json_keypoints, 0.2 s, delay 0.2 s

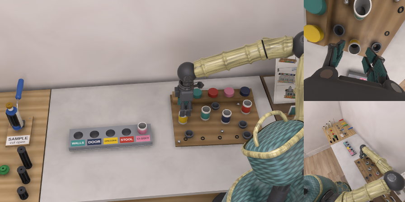R 706 -210 109, 0 0 -100, -86 51 0, 60. Base. Camera -207 633 1551, 54 -39 -75, -59 -81 0
{"arm": {"points": [705.3, -210.3, 228.8, 740.2, -230.5, 108.9, 671.5, -189.4, 108.7]}, "base": [0.0, 0.0, 0.000]}

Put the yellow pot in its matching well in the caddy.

{"arm": {"points": [706.8, -210.8, 192.3, 740.7, -230.6, 72.0, 672.0, -189.5, 72.6]}, "base": [0.1, 0.0, 0.000]}
